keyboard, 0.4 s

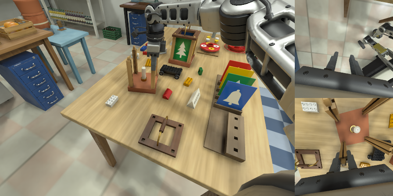R 29 323 532, 0 100 0, 14 0 99, 20. L -443 260 108, 0 100 1, 86 0 -51, 36. Base. Head -20 45. Camera 1262, 0 71 71, 100 0 0

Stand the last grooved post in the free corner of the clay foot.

R> z16
